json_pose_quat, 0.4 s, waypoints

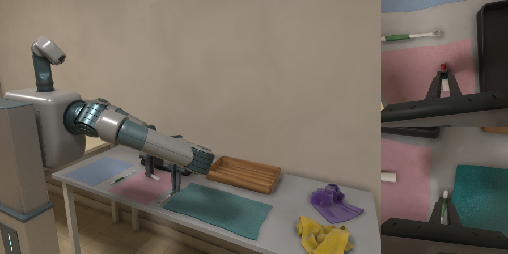R 459 -373 816, 0 0 -100, -6 -100 0, 14. L 521 -158 820, 0 0 -100, 100 -2 0, 19. Base. Camera -642 -1046 1532, 85 45 -28, 47 -88 1
{"right": {"position": [0.459, -0.373, 0.816], "rotation": [0.002, -1.000, 0.030, -0.002], "gripper": 0.014}, "left": {"position": [0.521, -0.158, 0.820], "rotation": [0.003, -0.714, -0.701, -0.001], "gripper": 0.019}, "base": [0.000, 0.000, 0.000]}

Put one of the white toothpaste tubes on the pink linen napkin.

{"right": {"position": [0.459, -0.373, 0.815], "rotation": [0.001, -1.000, 0.028, -0.004], "gripper": 0.012}, "left": {"position": [0.521, -0.158, 0.819], "rotation": [0.001, -0.715, -0.699, -0.002], "gripper": 0.017}, "base": [0.000, -0.001, 0.000]}
